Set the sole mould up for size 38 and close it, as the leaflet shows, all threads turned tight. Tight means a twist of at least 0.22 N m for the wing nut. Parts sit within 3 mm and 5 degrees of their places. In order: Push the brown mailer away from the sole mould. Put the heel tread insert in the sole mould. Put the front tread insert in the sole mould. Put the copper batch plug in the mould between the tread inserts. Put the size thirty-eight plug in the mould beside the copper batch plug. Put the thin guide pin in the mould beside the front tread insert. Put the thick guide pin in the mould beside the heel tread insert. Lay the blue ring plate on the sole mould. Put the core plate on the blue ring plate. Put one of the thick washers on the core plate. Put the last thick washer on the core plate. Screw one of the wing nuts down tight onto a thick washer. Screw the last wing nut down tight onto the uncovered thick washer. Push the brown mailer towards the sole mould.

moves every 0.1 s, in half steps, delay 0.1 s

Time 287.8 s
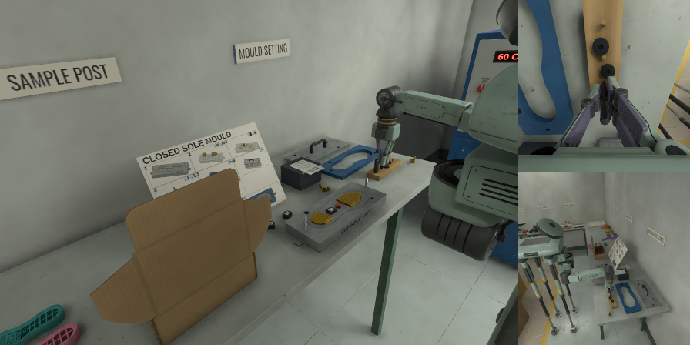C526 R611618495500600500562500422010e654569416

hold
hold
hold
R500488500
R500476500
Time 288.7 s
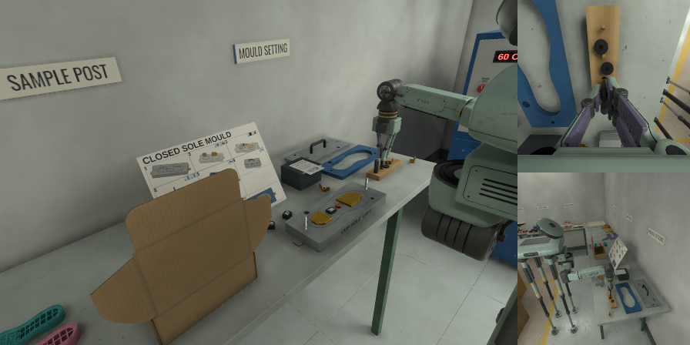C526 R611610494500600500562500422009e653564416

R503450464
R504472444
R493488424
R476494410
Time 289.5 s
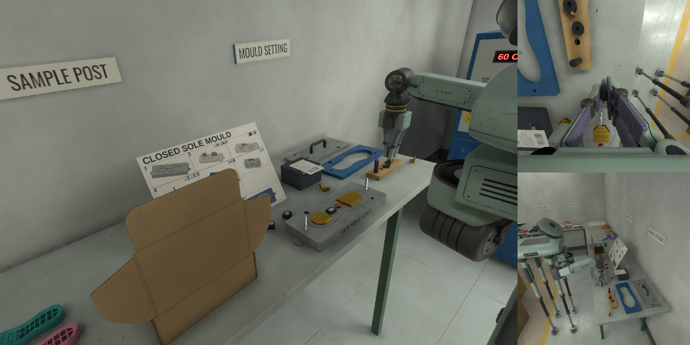C526 R604600467501600501562500422009e662558400

R424506406
R422508411
R430514424
R442520440
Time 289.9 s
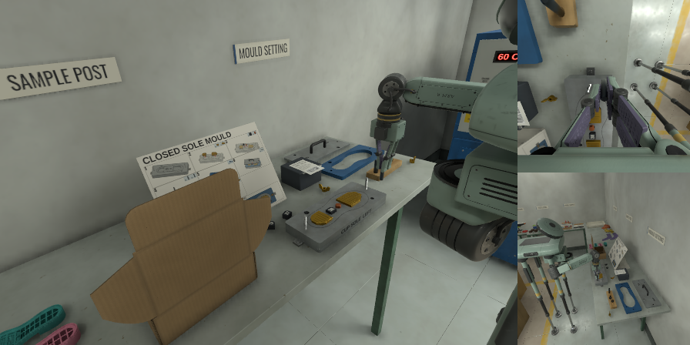C526 R589601447501600501562500422009e662554397

R459526459
R479526479
R491516491
R496506498
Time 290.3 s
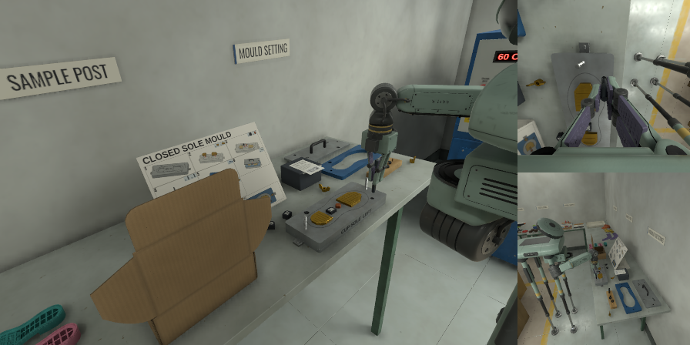C526 R580606438501600500562500422009e661553398

hold
hold
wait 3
R500506500
R500514500
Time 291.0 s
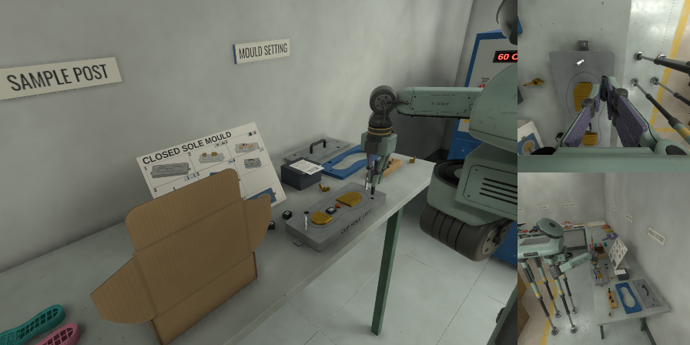C526 R580607438500600500562500422009e661554399

R500518500
R500518500
R500516500
R500514500
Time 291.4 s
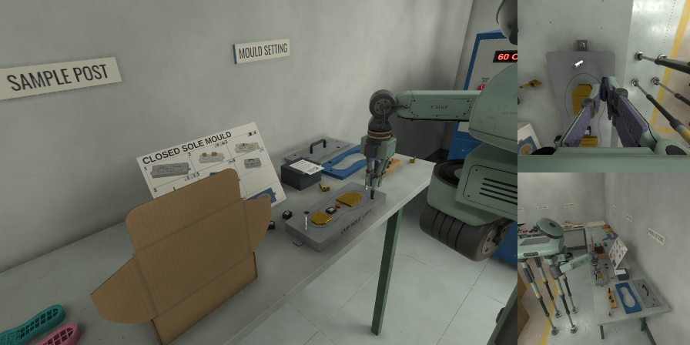C526 R580611438500600500562500422009e661555399

hold
R500504500
hold
hold
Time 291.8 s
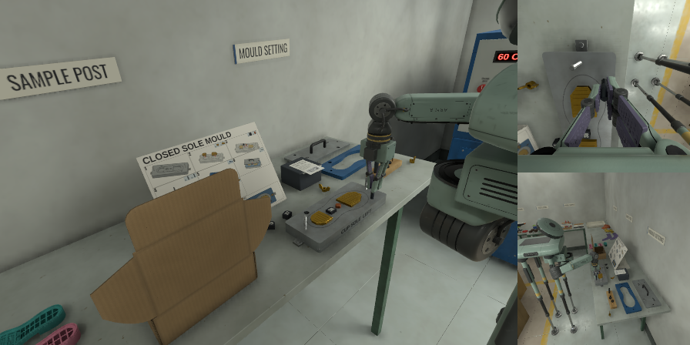C526 R580612438500600500562500422009e661555399

R500508500
R500518500
R500522500
R500518500
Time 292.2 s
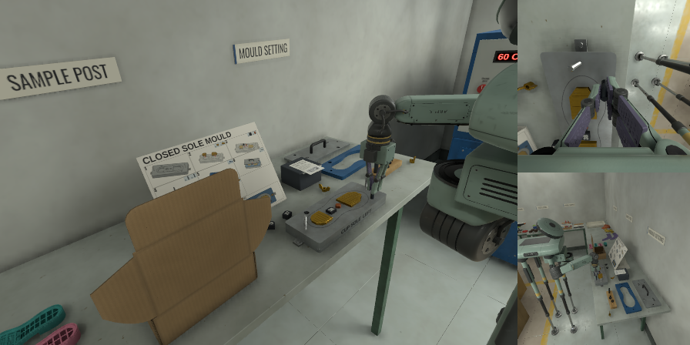C526 R580615438500600500562500422009e661556400

R500510500
hold
hold
R500502500500500500511
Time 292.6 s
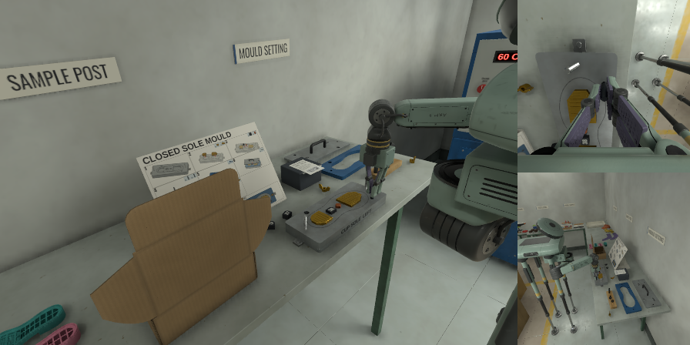C526 R580616438500600500562500422009e662557400

R500500500
hold
hold
hold
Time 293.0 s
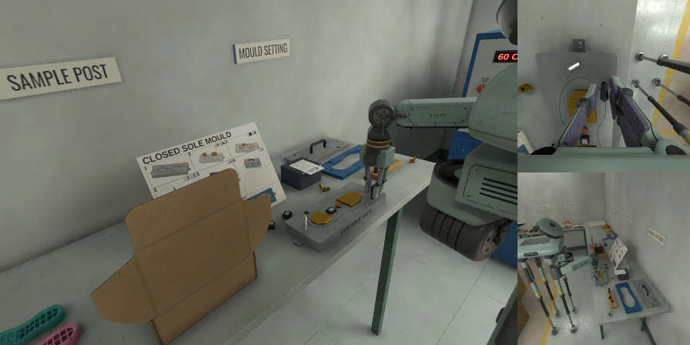C526 R580616438500600500562500422020e662557400

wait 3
R500494500
R500482500
R500466500e499494497
R500454500
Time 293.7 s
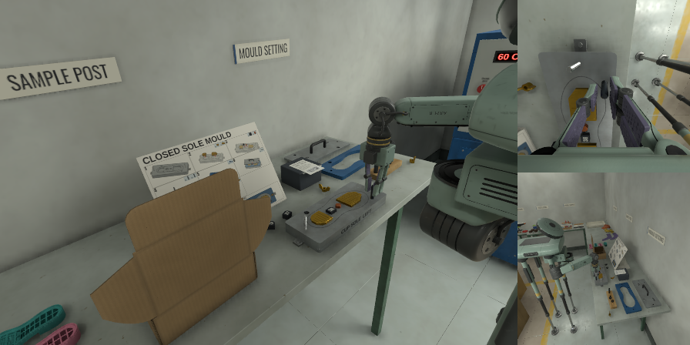C526 R580613438500600500562500422020e661556399

R502450505
R507448514
R515460529500500500510
R525480547
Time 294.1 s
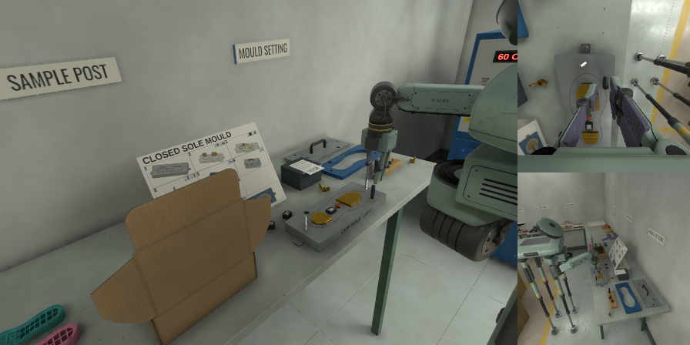C526 R581603440500600500562500422020e660553399

R533500566
R541510583
R546512596
R548510601
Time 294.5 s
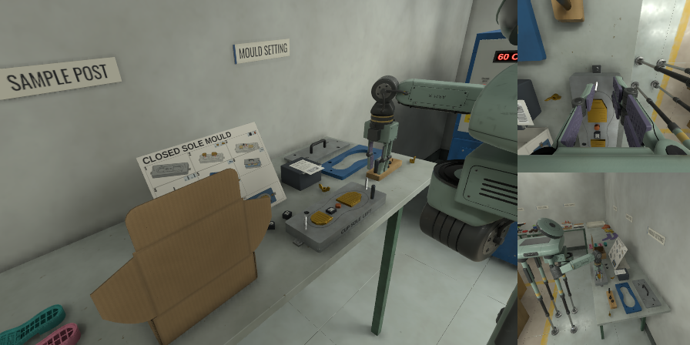C526 R589603458500600499562500422030e659556402

R546504601
R545500602
R543500597
R535502582
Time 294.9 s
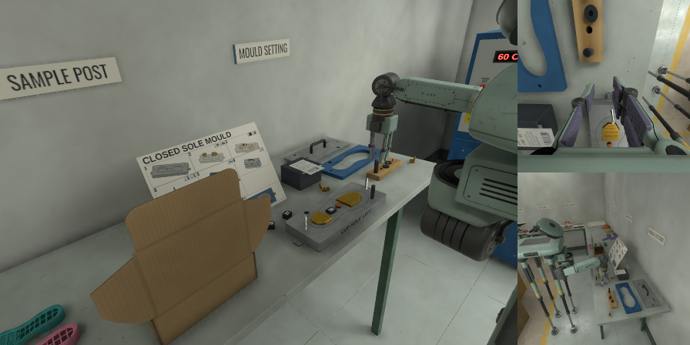C526 R599604478500600499562499422030e655558410

R527506561
R517516539
R509518519
R503510508
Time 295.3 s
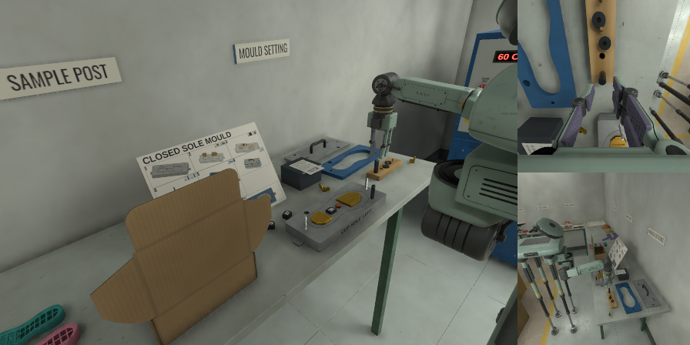C526 R603606487500600499562499422030e653560414

hold
hold
hold
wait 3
R499510502
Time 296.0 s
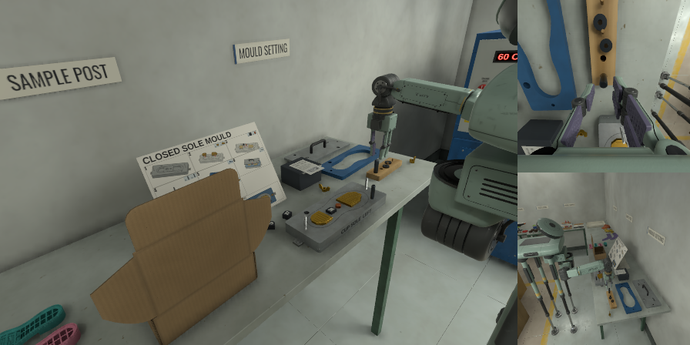C526 R603606487500600500562500422030e653560414

R499522502
R499528502
R500528500e505518504
R500530500e507524503
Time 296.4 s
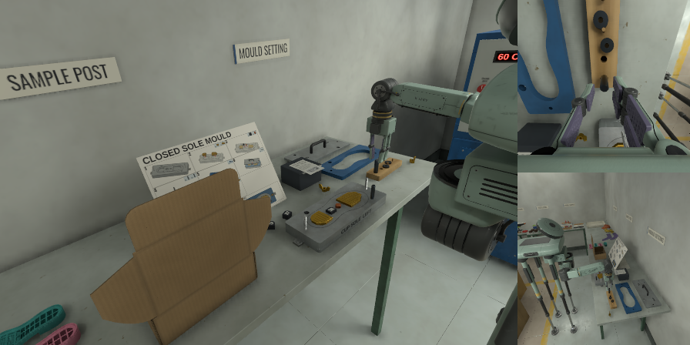C526 R603612488500600500562500422030e653563414

R500530500e506518501
R500528500
R500522500
R500514500
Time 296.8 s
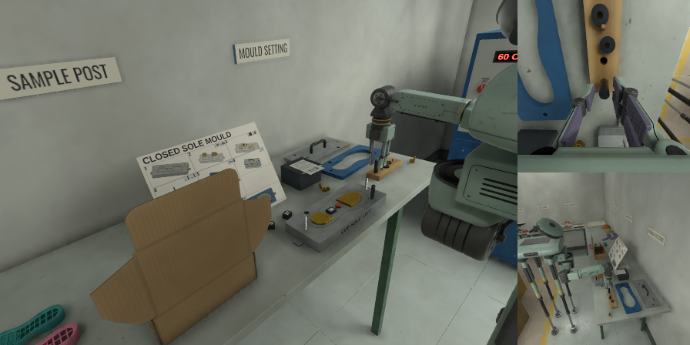C526 R603617488500600500562500422030e654566414

hold
hold
R500500500500500500477
hold
hold
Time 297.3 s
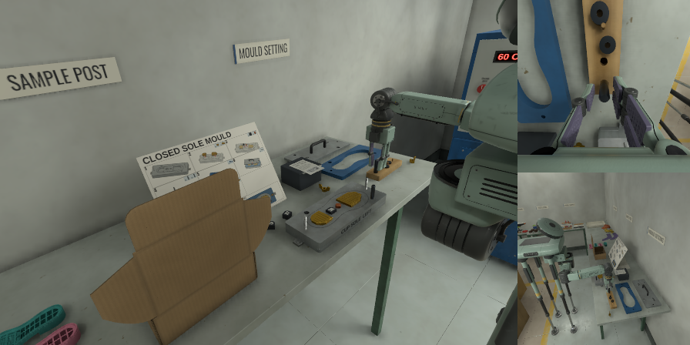C526 R603618488500600500562500422028e655567414

hold
hold
hold
hold
